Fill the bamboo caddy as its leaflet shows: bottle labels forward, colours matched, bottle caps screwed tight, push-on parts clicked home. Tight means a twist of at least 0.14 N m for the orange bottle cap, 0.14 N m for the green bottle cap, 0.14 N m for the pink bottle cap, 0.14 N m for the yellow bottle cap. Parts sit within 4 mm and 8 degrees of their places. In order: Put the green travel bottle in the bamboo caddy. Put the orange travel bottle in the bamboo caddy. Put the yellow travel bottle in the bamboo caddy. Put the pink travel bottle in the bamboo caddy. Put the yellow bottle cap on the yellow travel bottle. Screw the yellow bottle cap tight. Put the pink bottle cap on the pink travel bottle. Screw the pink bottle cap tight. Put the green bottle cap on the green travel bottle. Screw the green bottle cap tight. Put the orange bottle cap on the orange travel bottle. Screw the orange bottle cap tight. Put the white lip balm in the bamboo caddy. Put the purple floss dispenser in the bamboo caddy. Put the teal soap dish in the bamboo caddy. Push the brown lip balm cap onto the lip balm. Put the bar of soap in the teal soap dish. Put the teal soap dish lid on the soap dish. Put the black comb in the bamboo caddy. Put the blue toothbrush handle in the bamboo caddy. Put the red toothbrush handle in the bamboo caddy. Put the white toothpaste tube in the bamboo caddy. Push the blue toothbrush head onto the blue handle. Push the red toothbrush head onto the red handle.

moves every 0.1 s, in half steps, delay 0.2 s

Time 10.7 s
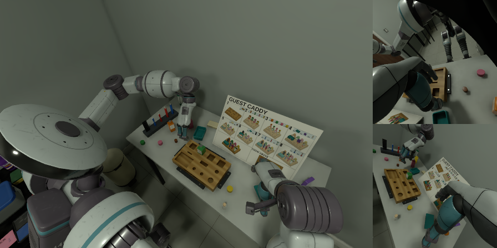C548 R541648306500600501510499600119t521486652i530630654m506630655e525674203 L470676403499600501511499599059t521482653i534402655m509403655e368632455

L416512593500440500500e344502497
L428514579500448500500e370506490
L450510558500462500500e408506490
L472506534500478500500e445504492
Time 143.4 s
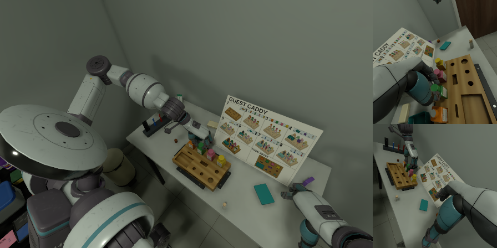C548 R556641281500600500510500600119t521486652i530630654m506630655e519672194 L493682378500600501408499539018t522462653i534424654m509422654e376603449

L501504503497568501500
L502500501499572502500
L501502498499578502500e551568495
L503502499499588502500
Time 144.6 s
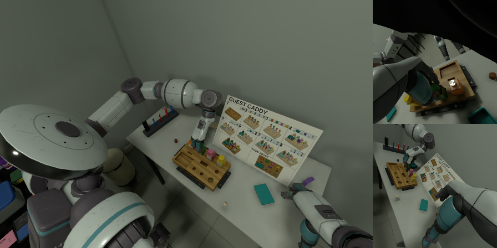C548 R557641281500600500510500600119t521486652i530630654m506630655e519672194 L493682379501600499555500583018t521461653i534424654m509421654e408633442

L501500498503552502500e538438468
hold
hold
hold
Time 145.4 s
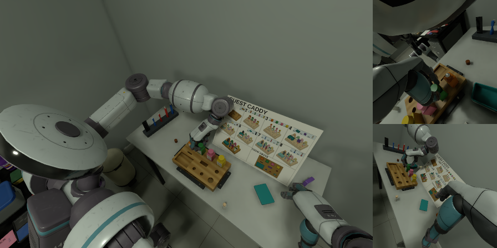C548 R557641281500600500510500600119t521486652i530630654m506630655e519672194 L493682378499600500587501549019t521462653i534423655m509421654e421623433

L500500500500502500500i500499500m500499500
L500498500500498500500t500501500i500499500m500499500
L500494500500480500500t500502500i500497500m500497500
L500488500500458500500t500507500i499492500m500493500e471492519
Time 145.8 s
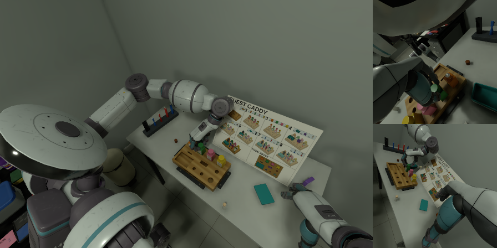C548 R556641281500600500510500600119t521486652i530630654m506630655e519672194 L493682378499600500587501549022t521464653i534422654m509420654e421623433

L499492502500430500500e450490532
L499496502500410500500t500504500m500497500e428494543
L497500501498400499500e415498549
L497498501497398498500m500501500e406490548
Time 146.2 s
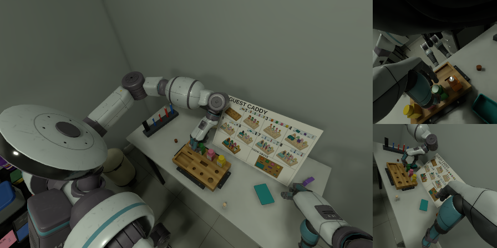C548 R557641281500600500510500600119t521486652i530630654m506630655e519672194 L493680378499600501558499581036t521470653i533414654m509413654e412621439

L497500501497398498500
L499498502497396498500e398470538
L498500499497396498500
L498498499498398496500e412428514
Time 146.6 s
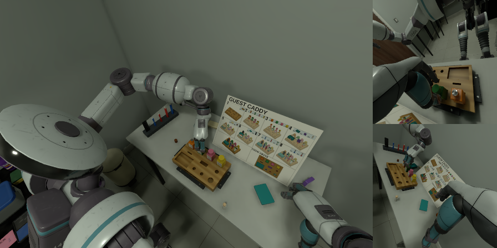C548 R556641281500600500510500600119t521486652i530630654m506630655e519672194 L493680379498600501490498599036t521470653i533414654m509414654e394617447

L498498499498408496500
L498498499498418496500e448400485
L498500496499428497500
L499498497499440497500
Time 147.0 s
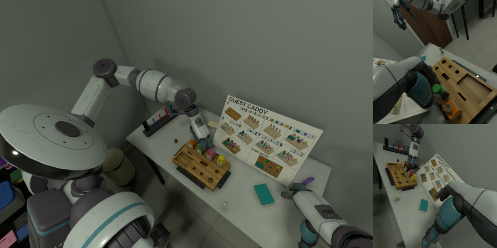C548 R556641281500600500510500600119t521486652i530630654m506630655e519672194 L493680379498600500431498572036t521470653i533414654m509414654e380600447

L499498497499448497500e495386449
L498502499501452498500e506394444
L498500499501454498500e508420452
L499502497500454500500e506464477
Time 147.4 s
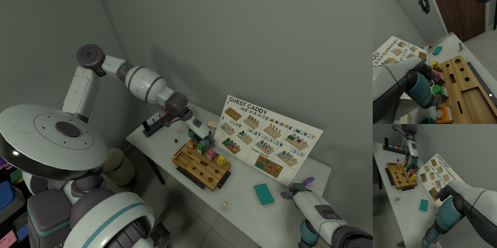C548 R556641281500600500510500600119t521486652i530630654m506630655e519672194 L493680379499600500408499540036t521470653i533414654m509414654e378578438

L498500499500452500500e502502501
L498502499501450498500e504534519
L500500500503450499500e509556530
L502500501503438499500e524566528
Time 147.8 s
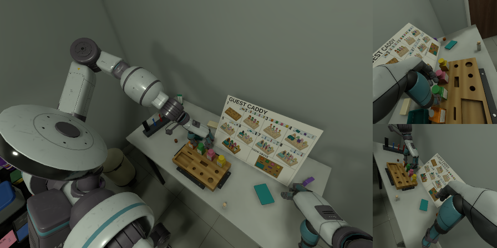C548 R556641281500600500510500600119t521486652i530630654m506630655e519672194 L493680378499600499400499507036t521470653i533414654m509414654e379577437

L500500500502420501500
L501502498502408501500
L502500497503402499500e591470450
L501502496504398501500
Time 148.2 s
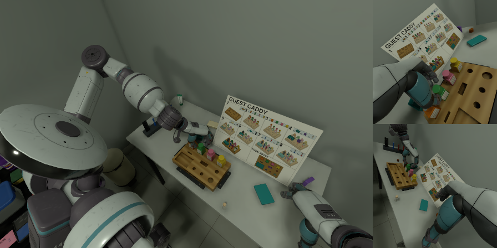C548 R556641281500600500510500600119t521486652i530630654m506630655e519672194 L493680379499600499411499455036t521470653i533414654m509414654e387584438

L501500498503398502500e606528463
L501500498503398502500e604562478
L499504502502396504500
L500502500502398504500e590508444
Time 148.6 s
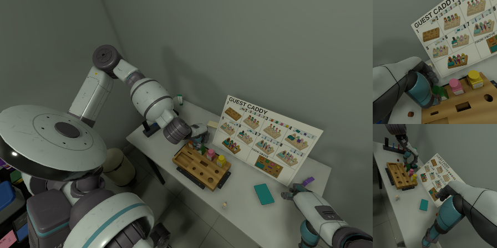C548 R556641280500600500510500600119t521486652i530630654m506630655e519672194 L493680378501600499462499407036t521470653i533414654m509414654e406588431

L501500496502398504500e576490440
L501498496502398504500
L501498498501398506500e554486447
L500500500499414504500e538434424
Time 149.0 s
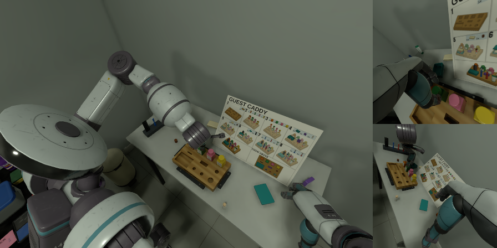C548 R556641280500600500510500600119t521486652i530630654m506630655e519672194 L493680378501600500533499406036t521470653i533414654m509414654e421590422

L499500497499440504500e524386396
L498498496501460503500e516382386
L499494497502474501500e511418411
L502496501500488500500
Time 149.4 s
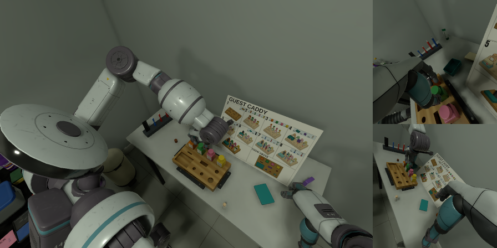C548 R557641281500600500510500600119t521486652i530630654m506630655e519672194 L493680379500600500571500429036t521470653i533414654m509414654e426578410

hold
hold
Li500499500m500499500
L499504497t500497500i500503500m500503500e503498495
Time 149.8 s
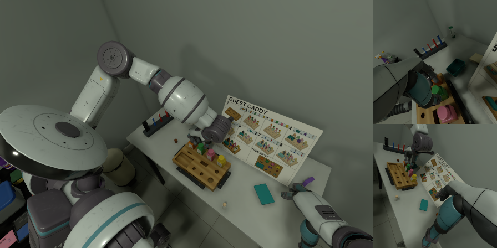C548 R557641281500600500510500600119t521486652i530630654m506630655e519672194 L493680379500600500577500436036t521470653i533414654m509414654e427568399

L498510499t500493500i500507500m500506500e506498492
L497512501499498502500t500490500i500510500m500510500e504500493
L499508502t501500500i500501500m500499500
L500504500t501495499i500501500m500501500
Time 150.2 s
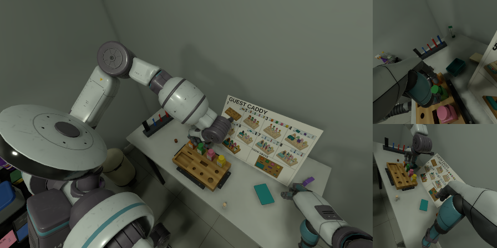C548 R556641280500600500510500600119t521486652i530630654m506630655e519672194 L493681378500600500577501436024t521464653i533420654m509420654e428568398

L500502500500504500500t501488496i499504498m500504498
L498500499500520500500t502479494i499510497m499511497e493514524
L498500499500542500500e485536555
L500502500500570500500e474560586
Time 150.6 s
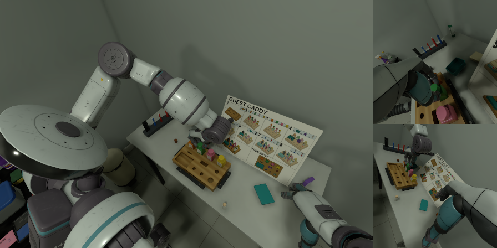C548 R557641280500600500510500600119t521486652i530630654m506630655e519672194 L493682378499600500573501432018t522460652i533422654m509421654e428569399

L499502502500590500500i499509498e461564594
L500502500499600497500t500484495e450556589
L498500499499602497500e442552584
L498500499499602497500e431560589
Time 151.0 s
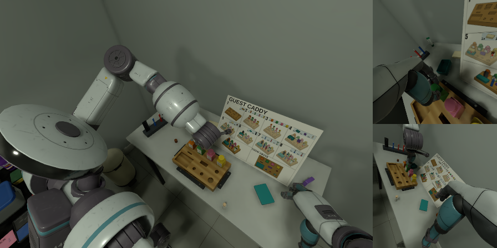C548 R557641281500600500510500600119t521486652i530630654m506630655e519672194 L493682379498600500533501406017t523460652i534422654m508422654e424578412

L497502501499602497500e421560587
L499502502499604497500
L498502499498604499500e400524568
L498502499498604499500
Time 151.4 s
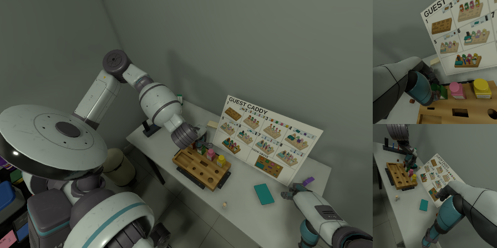C548 R557641281500600500510500600119t521486652i530630654m506630655e519672194 L493682378499600501454500411017t523460652i534422654m508422654e406591433

L497502501498602499500e394532559
L498502503497598498500e399534551
L498500503497592498500
L499500502497584498500e432528530
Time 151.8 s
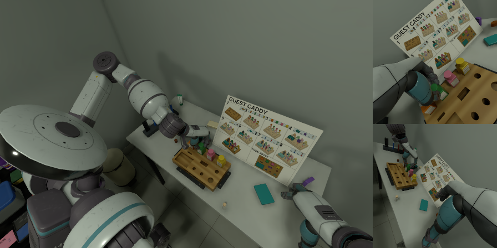C548 R556641281500600500510500600119t521486652i530630654m506630655e519672194 L493683378498600502407499463017t523460652i534422654m508422654e387596443

L500500500496574499500
L502500501496568499500
L501500503496566499500
L501500503497564501500
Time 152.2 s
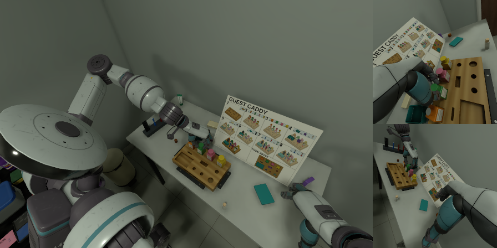C548 R556641281500600500510500600119t521486652i530630654m506630655e519672194 L493683378499600501401499516017t523460652i534422654m508422654e377601448

L501500503497562501500e499574519
L502498501497564501500
L501502503499568502500t499484495
L502500501499572502500
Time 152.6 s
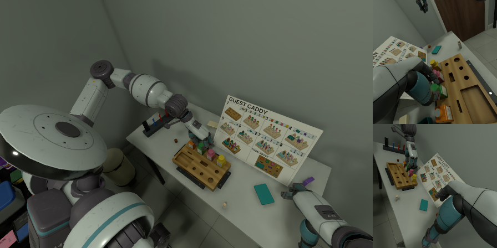C548 R556641281500600500510500600119t521486652i530630654m506630655e519672194 L493683378500600501418499558017t523460652i534422654m508422654e376613452

L501500498499578502500
L501500498499588502500e565562488
L502500501501596503500
L503500499501600503500e596530468
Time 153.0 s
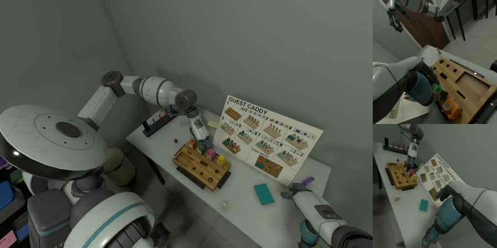C548 R556641281500600500510500600119t521486652i530630654m506630655e519672194 L493683378501600500461500592017t522460652i534422654m508422654e385628451

L501500498501602503500
L502500497502604504500e606506453
L502500497502604504500e605482447
L504498498503604502500e596474446
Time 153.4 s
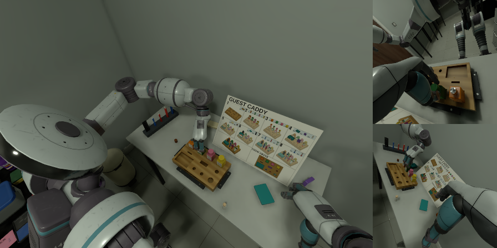C548 R557641281500600500510500600119t521486652i530630654m506630655e519672194 L493683379501600499522501598017t522460652i534422654m508422654e398633447

L501498498503594502500e578468451
L499500497503576502500t496484495m501507497e559446458
L498498499503550502500e537440469
L498498499503524502500t493484494
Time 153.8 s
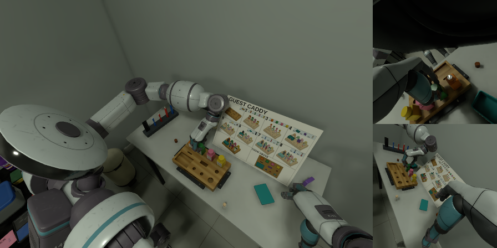C548 R557641281500600500510500600119t521486652i530630654m506630655e519672194 L493683378500600498578501562016t526460652i534422654m508424653e416631437

hold
Lt491484494m501505497
hold
hold
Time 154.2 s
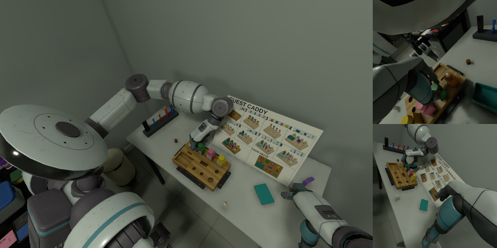C548 R557641281500600500510500600119t521486652i530630654m506630655e519672194 L493683378499600500587501549016t527460652i534422654m508423653e421624433

Lt490484494m501505498
R499500502500498500500 L499498502
R499500504 L499498502500502500500t489484494
R499500509
R499500512e506502509
R499500512502498501500e506504509
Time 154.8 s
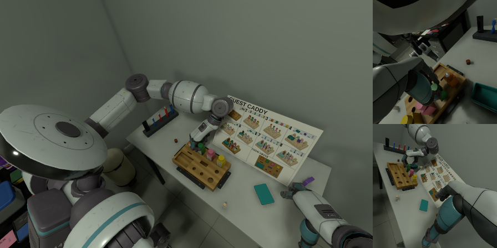C548 R557641282500600500509500600119t521486652i530630654m506630655e520672194 L493683379499600500587501549017t525460652i534424654m509421654e420624434

R500500514e508504510
R499500516e508502510 Lt491485495i499505498m500509497
R499498519502498501500e509500511
R498498521e509500511
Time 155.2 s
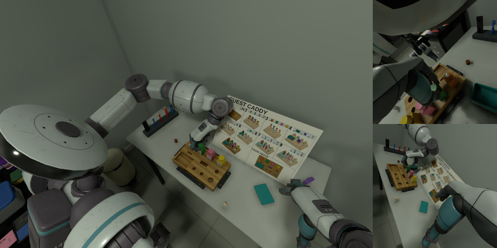C548 R556641285499600501508499600119t521486652i530630654m506630655e521672196 L493683379499600500587501549017t524460652i533424654m509421654e420624434

R499500523503498502500e510502514
R498500525e510500514
R499500526503498502500e510502514
R498498528502496501500e513498516
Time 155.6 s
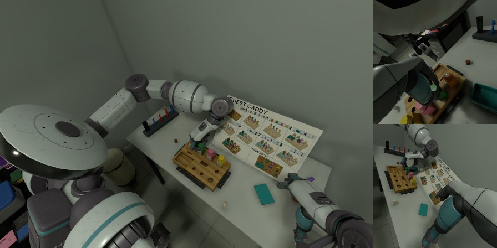C548 R556641289498600502507498600119t521486652i530630654m506630655e523672198 L493683379499600500587501549017t523460652i533425653m509421654e420624434

R497496529502496501500e516500520
R496496531503498502500e514500522
R497496534503498502500e514504522
R496496536504496501500e514498519
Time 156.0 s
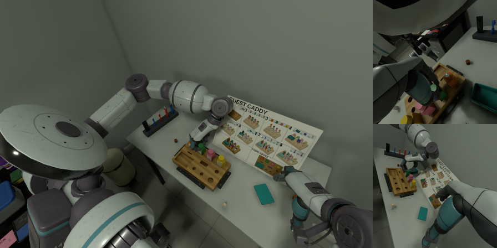C548 R556640295497600503504497600119t521486652i530630654m506630655e526671203 L493683379499600500587501549017t523460652i533425653m509421654e420623434

R495496537e516496520
R495494537502496501500e516496520
R493494539503496502500e517496525
R493494539503496502500e517494525
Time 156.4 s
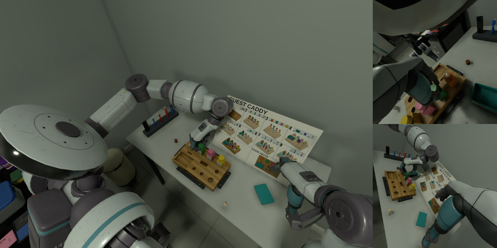C548 R555640302496600505502495600119t521486652i530630654m506630655e529670205 L493683379499600500587501549017t523460652i533425653m509421654e420624434

R491494539e516494523
R491492539502496501500e518492524
R490490541e518490527
R491490542503496499500e517490525 Lt491484494i500503499
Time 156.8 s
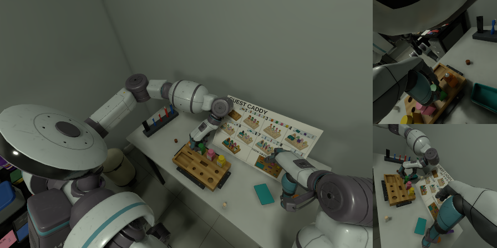C548 R553638311495600505499495600119t521486652i530630654m506630655e533668211 L493683379499600500587501549017t523460652i533425653m509421654e420624434

R490490541e514490522
R488490540502498501500e516488523
R488488540502498501500e516486523
R488488540502496501500
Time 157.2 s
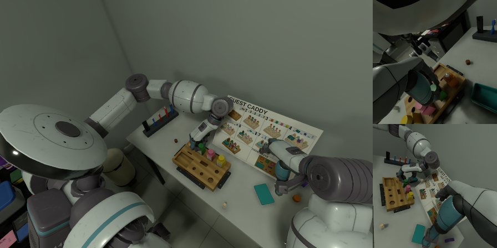C548 R551636319495600506498494600119t521486652i530630654m506630655e536665215 L493683379499600500587501549017t522460652i534425653m509421654e420623433

R489488538
R487488537e514480522
R487488537501498498500e512478518
R487488534e512476518
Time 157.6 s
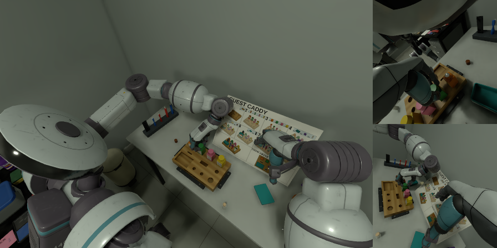C548 R549634327494600506496494600119t521486652i530630654m506630655e539661220 L493683379499600500587501549017t522460652i534425653m509421654e420623434

R487488534e510478514
R488490533500500500500e510476514
R489488531e510470514
R489490531e509470511
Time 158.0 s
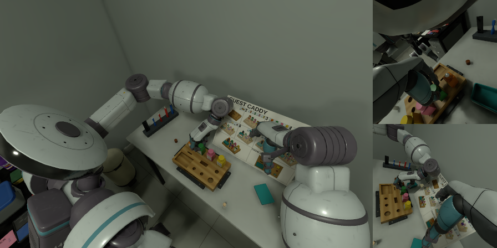C548 R546632334495600505495494600119t521486652i530630654m506630655e542656224 L493683379499600500587501549017t522460652i534425653m509421654e420624434

R488490528501500498500e508470510
R490488527499500497500e508470510
R491488525e506470509
R492490523e504470505
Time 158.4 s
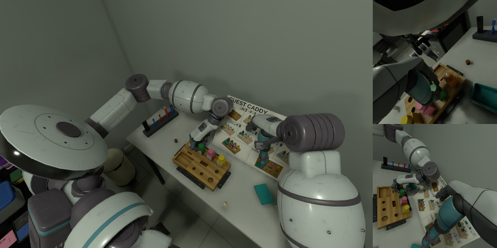C548 R543629341496600504494496600119t521486652i530630654m506630655e545649228 L493683379499600500587501549017t522460652i534425653m509420654e420624434

R491492521500502500500e503472502
R492492519498502499500e503470502
R492492519499502497500e502468504
R495490518499504497500e502470501
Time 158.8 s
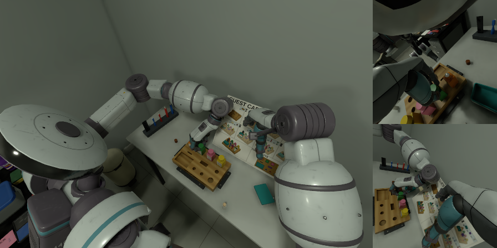C548 R542628345496600503495497600119t521486652i530630654m506630655e545645229 L493683379499600500587501549017t522460652i534425653m509421654e420624434

R494492516e502474501 Lm500510495
R497492512500504500500e500472500
R497492512e499476497
R498494511499504497500e499476497
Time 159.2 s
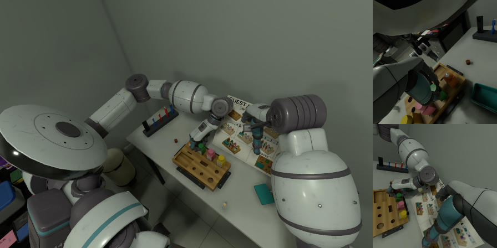C548 R541626349497600502498498600119t521486652i530630654m506630655e546637230 L493683379499600500587501549017t522460652i534425653m509420654e420624434

R499496509e498474499
R499494509499504497500e498472496
R500494507500504500500e498476496
R501496506500504500500e499482497
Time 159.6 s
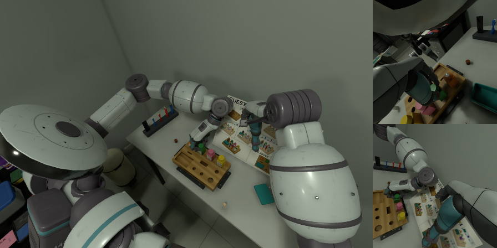C548 R541624351499600501500499600119t521486652i530630654m506630655e546632230 L493682379499600500587501549017t522460652i534425653m509420654e420623433

R503494507500504500500e499478494
R501496506e499482497
R501494503499504497500e496482495 Li499502500m500511496e501496498
R502498501e496484495
